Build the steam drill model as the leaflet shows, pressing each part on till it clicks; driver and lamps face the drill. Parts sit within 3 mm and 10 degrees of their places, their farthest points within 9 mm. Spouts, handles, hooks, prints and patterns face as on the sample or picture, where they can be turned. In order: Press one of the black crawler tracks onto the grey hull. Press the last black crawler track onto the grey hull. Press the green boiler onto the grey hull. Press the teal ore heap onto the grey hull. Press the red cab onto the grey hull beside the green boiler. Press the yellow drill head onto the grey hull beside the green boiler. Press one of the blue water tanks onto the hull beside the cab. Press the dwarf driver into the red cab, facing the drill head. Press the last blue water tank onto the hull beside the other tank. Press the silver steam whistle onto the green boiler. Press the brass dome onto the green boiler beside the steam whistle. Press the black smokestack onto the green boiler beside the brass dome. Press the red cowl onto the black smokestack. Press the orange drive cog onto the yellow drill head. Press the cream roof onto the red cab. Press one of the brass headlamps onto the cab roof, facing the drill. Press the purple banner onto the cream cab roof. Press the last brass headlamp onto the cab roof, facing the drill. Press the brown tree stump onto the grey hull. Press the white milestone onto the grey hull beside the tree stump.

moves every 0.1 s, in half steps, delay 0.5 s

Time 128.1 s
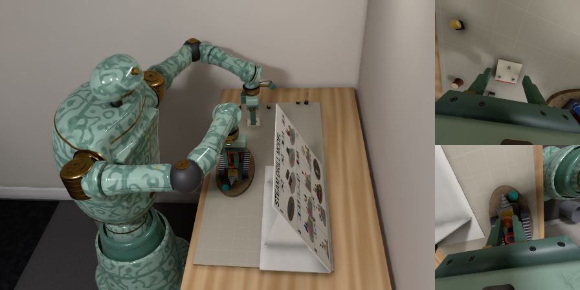C540 R486762537500600500401500513021e457707470 L510777622500600500496500400067e454716667

R498510501
R497514500
R499522498
R497524500501500502500
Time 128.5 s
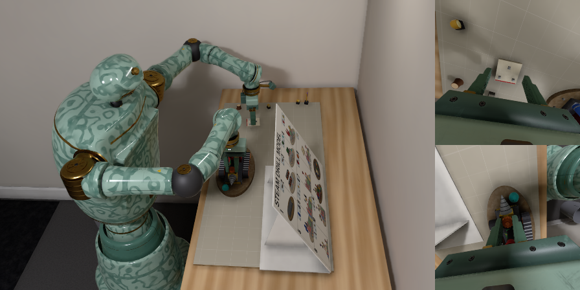C540 R486766536500600500401500513021e457711470 L510777622500600500496500400067e454716667

R497526500
hold
hold
R497514500 L502512499
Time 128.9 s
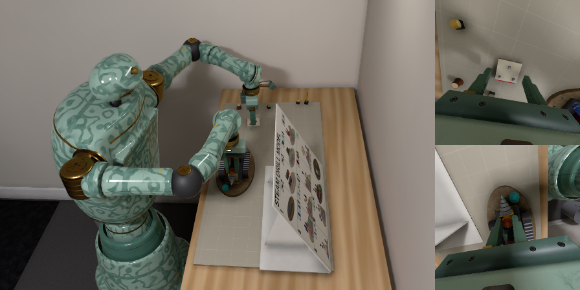C540 R486768537500600500401500513021e457712470 L510776622500600500496500400067e454715667

R497504500 L502524499
R497502500 L500524500
R497502500500500500512 L498516501
L498510501
L499506498
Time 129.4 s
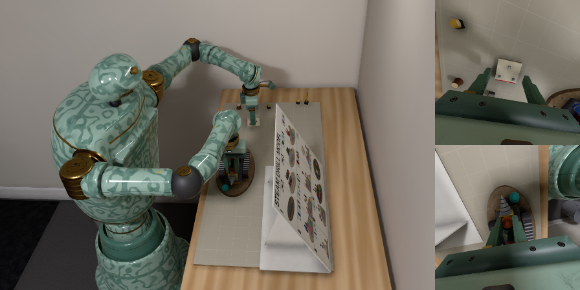C540 R486768537500600500401500513021e457713470 L510777622500600500496500400067e454716667

L499502498
hold
L498500501500500500460
L498500501500500500460
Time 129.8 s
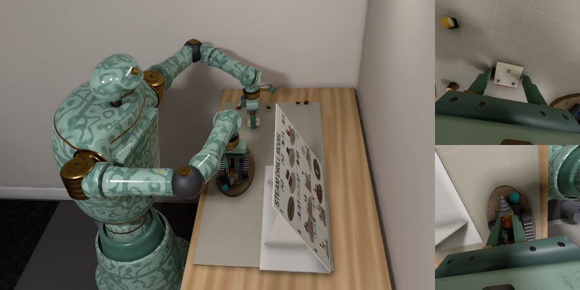C540 R486768537500600500401500513023e457712469 L510781622500600500496500400067e454717666

R500498500 L500500500500500500460
L500498500500500500490
R500496500 L499498498500500500490
R499482496 L499498498500500500490
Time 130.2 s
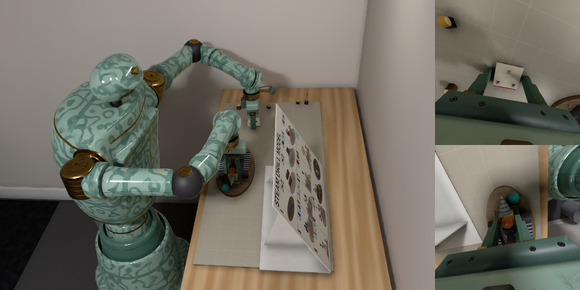C540 R486768536500600500401500513033e457713469 L510782622500600500496500400067e454717666

R495466488500500500537
R491452468
R487448448 L499496498502498499500
R483446431 L496482493502494499500
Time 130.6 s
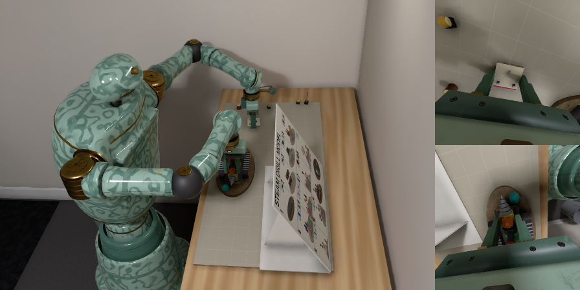C540 R486768537500600500401500513033e457713470 L510782622500600500496500400051e454717666

R479448420 L494466484500488500500
R478450416 L489464472500478500500
R478450416e463476426 L485468460500470500500
R478452416 L484472453500466500500
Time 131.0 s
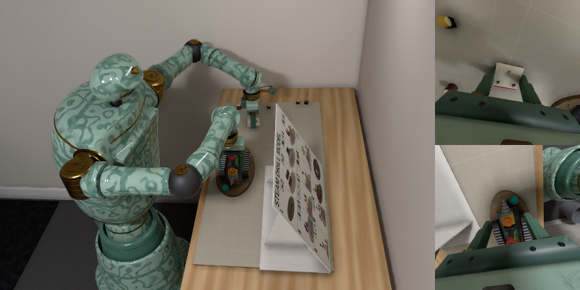C540 R485760532500600500401500513070e456708466 L510782622500600500496500400051e454717666

R478454416 L484474451498464501500
R479456420 L484476451500464500500
R480460428 L481476450500464500500e525492484
R486470444 L481478450500464500500
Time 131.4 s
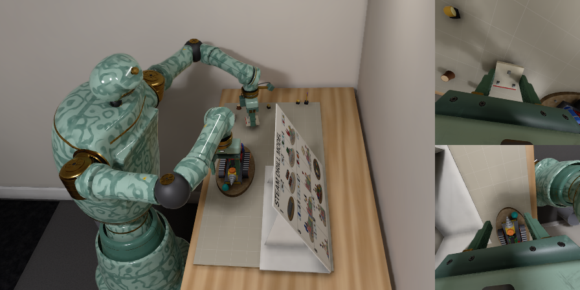C540 R481749515501600501401500513070e450701451 L509776617501600500509500400051e455716666

R490478461 L483478449498464501500
R496488480 L481480450500464503500
L483480449501462502500
R499500498 L483480449500464500500
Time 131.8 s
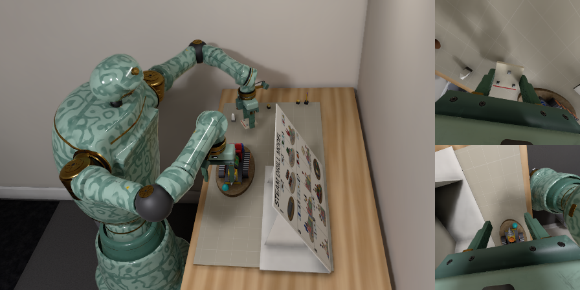C540 R477741500501600501401500513070e441696437 L506771608501600500531500405051e459716663

L483478449500464500500
L481480450500464500500
L481480450500464500500
L483480449498464501500
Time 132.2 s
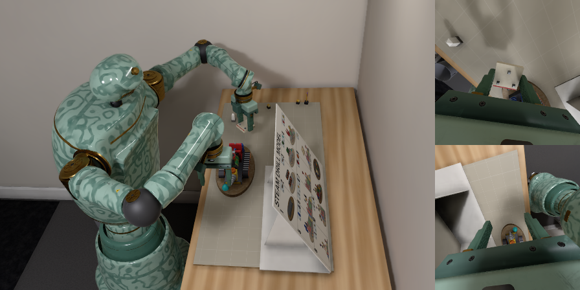C540 R475736491500600500401500513070e435693431 L502767597500600500556500417051e465715659

L483480449498464501500
L483482449500462500500
L481482450500464500500
L481484450500466500500
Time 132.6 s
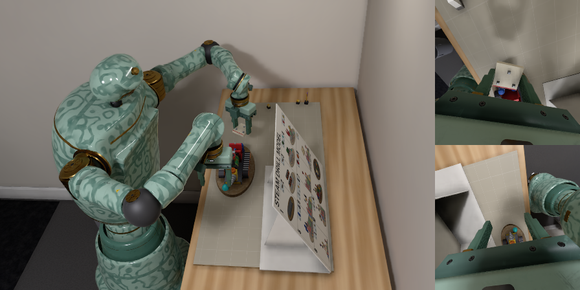C540 R475736490500600500401500513070e435693431 L498762585500600501578500438051e472713653

L483488452500466500500
L486498459498472501500
L488506468497478500500
L493510482500488500500
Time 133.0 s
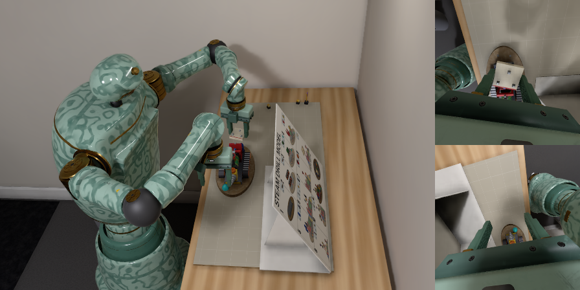C540 R475736490500600500401500513070e435693431 L494758574500600500592500462051e479709645

L496510495500496500500
L498506501
L498502501
hold
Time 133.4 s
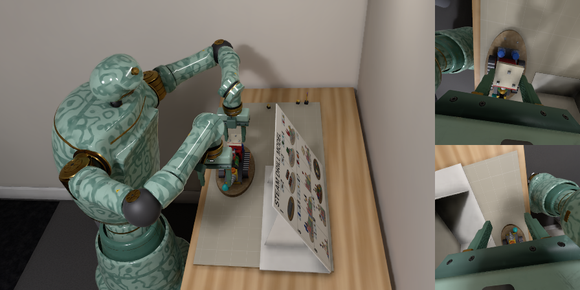C540 R475736490500600500401500513070e435693431 L491757564500600500599500483051e484705637

hold
hold
L500506500499500498500
L497514500
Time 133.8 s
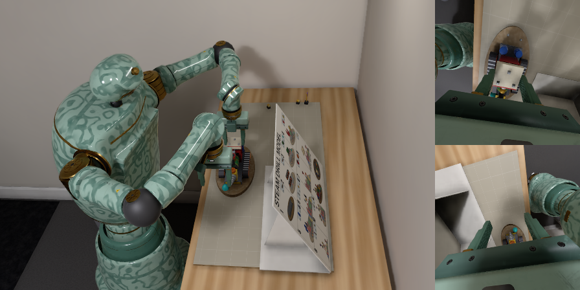C540 R475736490500600500401500513070e435693431 L490759563500600500599500487051e485705635

L497514500
L498510501
L500508500
L500510500
L500512500
L500516500
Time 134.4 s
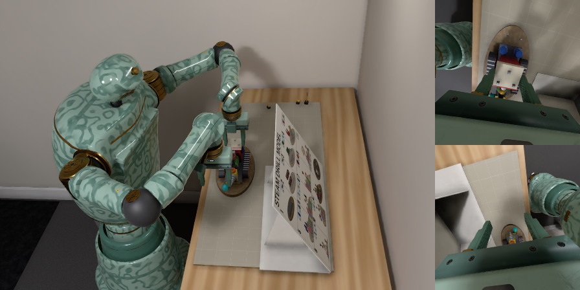C540 R475736490500600500401500513070e435693431 L490760563500600499599500487051e485707635

L500522500
L498528501
hold
L498528501
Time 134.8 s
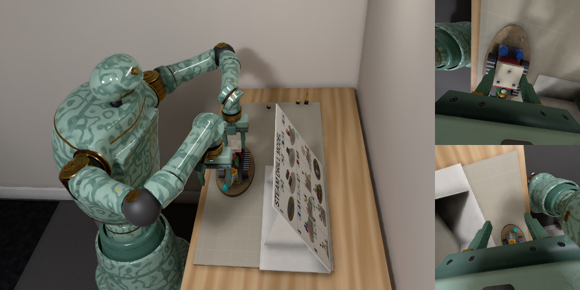C540 R475736490500600500401500513070e435693431 L490762563500600499599500487051e485708635

hold
hold
L498528501
L500530500
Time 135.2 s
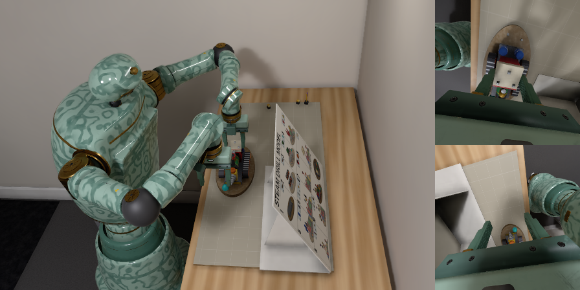C540 R475736490500600500401500513070e435693431 L490762563501600499599499487051e485708635

hold
L498530501
L500530500
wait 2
L500514500
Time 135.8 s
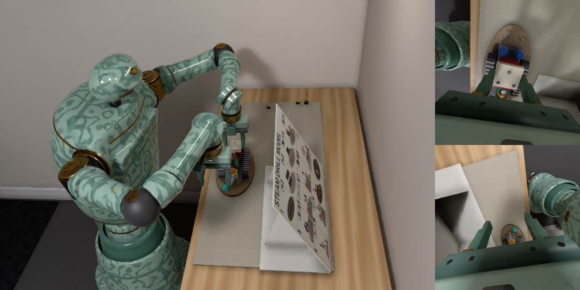C540 R475736490500600500401500513070e435693431 L490763563501600499599499487052e485708635

L500504500
L500502500
L500500500500498500510
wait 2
L497500500
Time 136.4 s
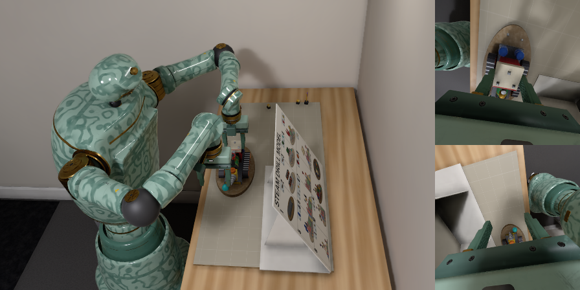C540 R475736490500600500401500513070e435693431 L490763563501600499599499487051e485709635

hold
hold
L500496500
L501476504
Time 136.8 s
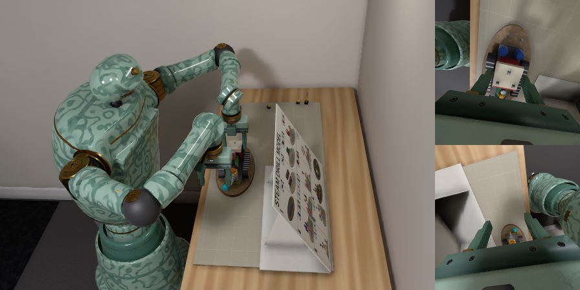C540 R475736490500600500401500513070e435693431 L490763563501600499599499488061e485708635

L506456513
L521460546500494500500
L536476582501486502466
L544498604501482502500
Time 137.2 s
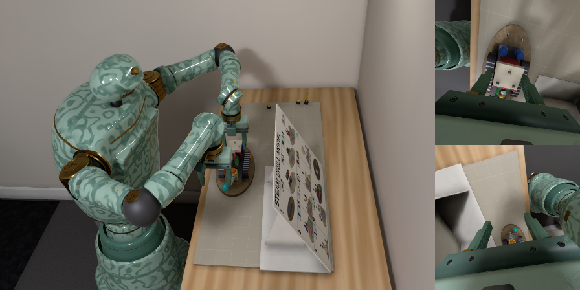C540 R475736490500600500401500513070e435692431 L490763563501600499599499488061e485708635

L548512609500482500500
L548520609502482499500
L547522607503482500500
L548522609503482500500
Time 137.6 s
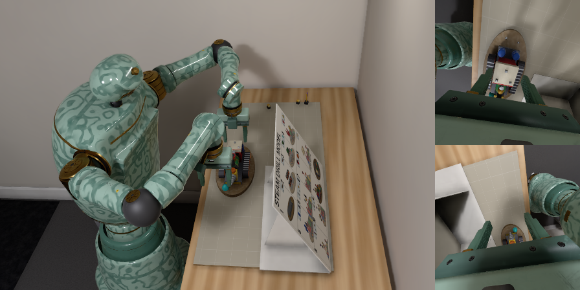C540 R475736490500600500401500513070e435692431 L492756567501600499599499490061e482705639

L548522609502484499500
L548522609502484499500
L548522609502482499500
L548522609502482499500
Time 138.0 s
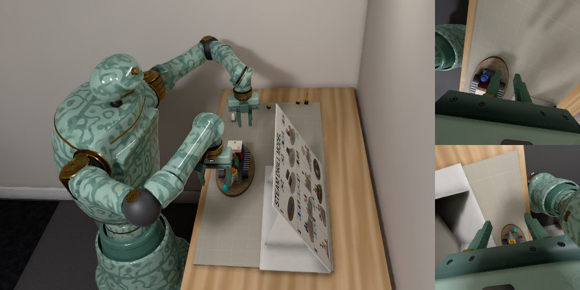C540 R475736490500600500401500513070e435693431 L501757587500600499600500501027e470709655

L550522607502482499500
L547526604502484499500
L543530597503484500500
L534532576503486500500
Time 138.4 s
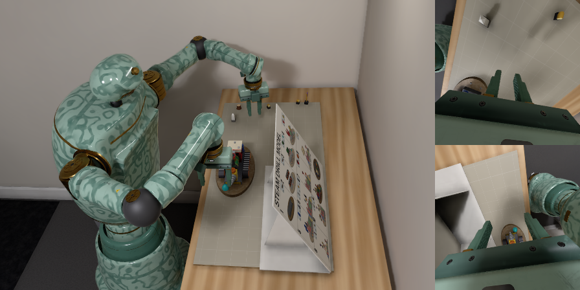C540 R475736490500600500401500513070e435693431 L513762613500600499599500515027e460712663

L523530549502492499500
L512526524502496499500
L504518507
hold
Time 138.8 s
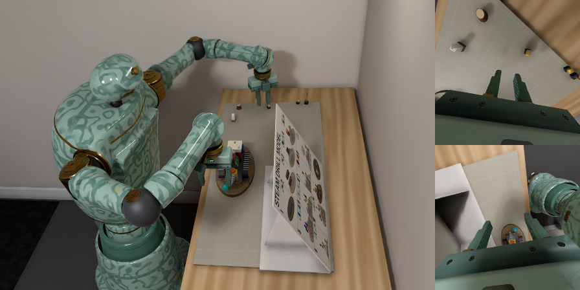C540 R475736490500600500401500513070e435693431 L522767633500600499596501527027e457713665

L499502498
hold
hold
hold
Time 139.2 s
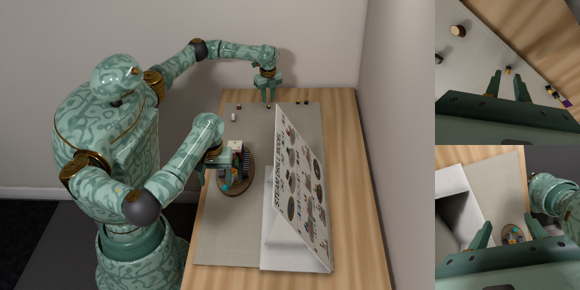C540 R475736490500600500401500513070e435693431 L529773647499600499594501535027e459715664

L500514497
L499528496499502498500e500500500
L497530497e504498499
L499520498
L500514500
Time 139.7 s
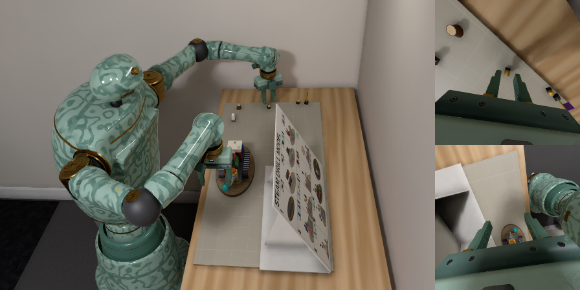C540 R475736490500600500401500513070e435693431 L529775648499600500594501535027e459715664

L498508501500500500473
L498504501
hold
hold
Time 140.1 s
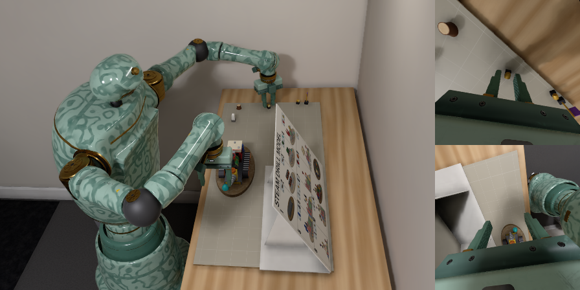C540 R475736490500600500401500513070e435693431 L529780647500600500594500534027e459715663

hold
hold
hold
hold
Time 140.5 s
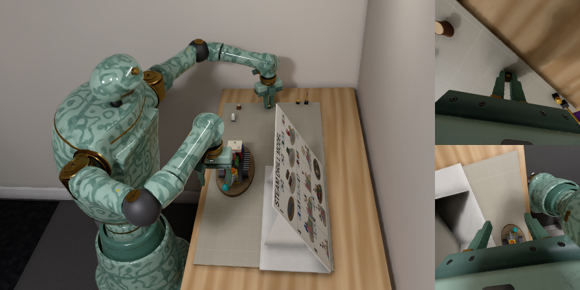C540 R475736490500600500401500513070e435693431 L529782647500600499594500534012e459715663

L499496498
L495480488500502500500
L488462474500504500500
L478454443500510500500
L466456414500514500500
L460462398501516502500
L457466392498516501500
L458468389498518501500
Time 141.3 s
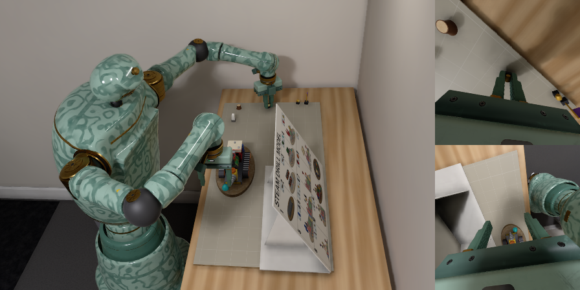C540 R475736490500600500401500513070e435693431 L528780646500600500594500534012e459715664

L456470390498518501500
L455470389498518501500
L455468389498516501500e544482465
L456468390498516501500e549478458
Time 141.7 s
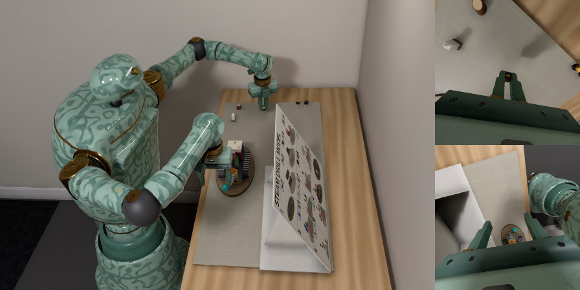C540 R475736490500600500401500513070e435693431 L521771627501600501597499524012e458713664

L456468390498518501500e554478449
L456470390498518501500e556478442
L456470390498516501500e557472431
L456472390498516501500
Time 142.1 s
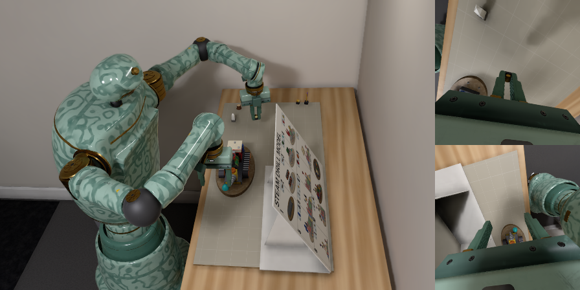C540 R475736490500600500401500513070e435693431 L512764604501600500599499511012e464712660

L459478396498516501500
L467492418498512501500
L478506443498508501500
L488514471
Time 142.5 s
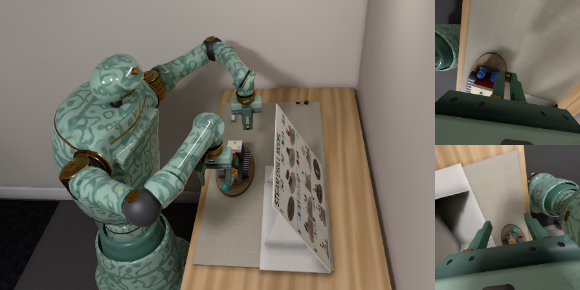C540 R475736490500600500401500513070e435693431 L503758580500600500600500498012e475707649

L495514491500502500500
hold
L498502501
hold
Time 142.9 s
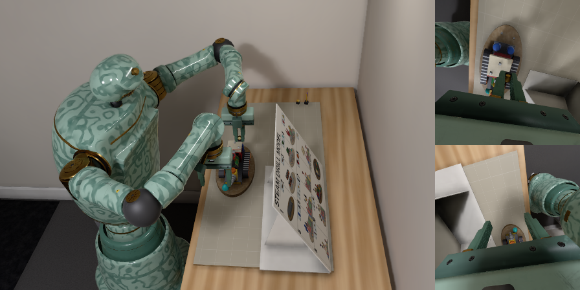C540 R475736490500600500401500513070e435693431 L495754561500600500599500488012e485702634

hold
hold
L500502500499500498500
L499506498499498498500
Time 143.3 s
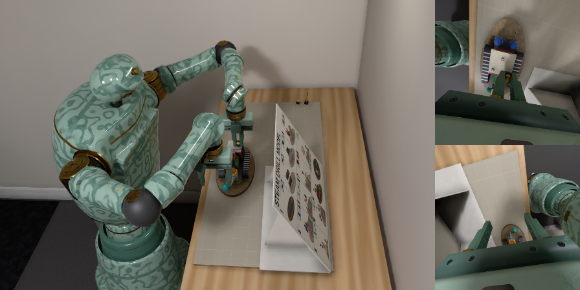C540 R475736490500600500401500513070e435693431 L494757558500600500599500487012e487703630

L497508500
L498510501
L498510501
L498508501
L500508500
L500514500
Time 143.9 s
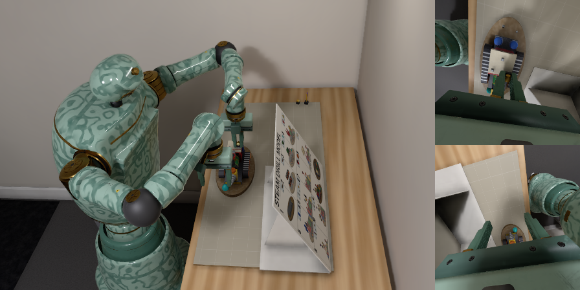C540 R475736490500600500401500513070e435693431 L494758558500600500599500488012e487704630

L500518500
L498524501
L498528501
L498532501498500501500
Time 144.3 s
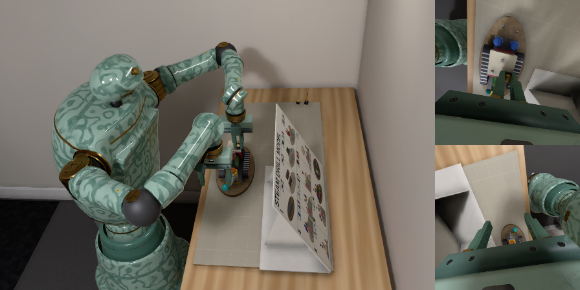C540 R475736490500600500401500513070e435693431 L494759558500600500599500488012e487705630

hold
hold
hold
L498514501
